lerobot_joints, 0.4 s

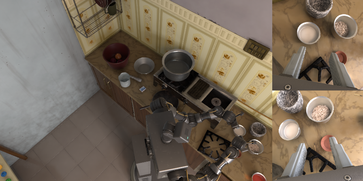R joints 38 -6 -25 86 -10 -90 -145, 676 -44 1085, 56 7 -82, 5 -100 -6, 43. L joints 38 -7 -3 87 -48 -91 -129, 684 117 1089, 56 -10 -83, -7 -100 7, 45. Torso joints 912. Base. Camera -120 -348 2692, 4 51 -86, 98 -18 -6
{"right_j1.pos": 37.9, "right_j2.pos": -5.9, "right_j3.pos": -25.5, "right_j4.pos": 86.2, "right_j5.pos": -9.8, "right_j6.pos": -90.0, "right_j7.pos": -144.7, "right_grip.pos": 40, "left_j1.pos": 37.9, "left_j2.pos": -6.7, "left_j3.pos": -3.0, "left_j4.pos": 86.9, "left_j5.pos": -48.5, "left_j6.pos": -91.3, "left_j7.pos": -128.9, "left_grip.pos": 41, "t1.pos": 912.3, "forward.pos": 0.0, "left.pos": 0.0, "turn_left.pos": 0.0}

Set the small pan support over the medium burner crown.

{"right_j1.pos": 28.9, "right_j2.pos": -8.7, "right_j3.pos": -15.4, "right_j4.pos": 91.2, "right_j5.pos": -19.9, "right_j6.pos": -87.9, "right_j7.pos": -157.4, "right_grip.pos": 73, "left_j1.pos": 30.1, "left_j2.pos": -1.6, "left_j3.pos": -21.6, "left_j4.pos": 97.4, "left_j5.pos": -40.3, "left_j6.pos": -98.9, "left_j7.pos": -107.2, "left_grip.pos": 73, "t1.pos": 912.4, "forward.pos": 0.0, "left.pos": 0.0, "turn_left.pos": 0.0}
